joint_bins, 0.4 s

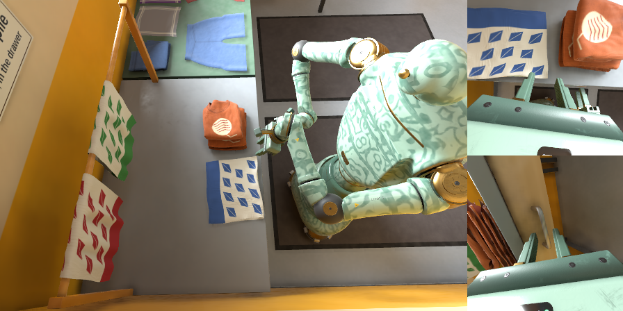R joints 43 54 -105 117 1 -96 58, 379 -280 741, 80 -19 -58, -56 13 -82, 31. L joints 79 -2 -82 91 81 -107 101, 478 -116 941, 40 -15 -90, -37 -93 0, 40. Torso joints 312. Base. Camera 684 313 1896, -9 -40 -91, -97 24 -1

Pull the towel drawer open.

118 147 122 135 119 121 149 71 128 128 128 128 128 128 128 94 128 137 141 142
